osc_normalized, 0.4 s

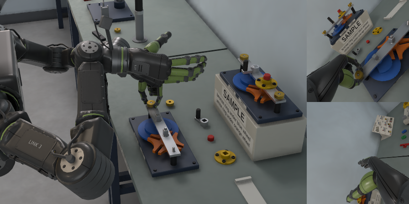R 488 -225 483, 90 44 4, 43 -88 -21, 96, tips 15 -12 123, 21 106 124, 4 106 125, -13 107 122, -28 104 102. L 508 167 82, 0 0 -100, -97 26 0, 7, tips 3 -30 125, 28 -59 125, 7 -45 70, -10 -41 62, -22 -41 56. Base. Camera 143 -1241 1027, 22 81 -54, 96 -26 -1

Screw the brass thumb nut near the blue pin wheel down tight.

[0.003, 0.000, -0.001, 0.000, 0.000, 0.000, -1.00, 0.000, 0.000, 0.000, 0.000, 0.000, 0.000, 0.000, 0.000, 0.000, 0.000, 0.000, 0.000, 0.000, 0.000, 0.000, 0.000, 0.000, 0.000, 0.000, 0.000, 0.000, 0.83, -0.056, 0.105, 0.011, 0.048, -0.101, 0.024, 0.000, 0.000, 0.000, 0.000, 0.000, 0.000, 0.000, 0.000, 0.000, 0.000, 0.000, 0.000]
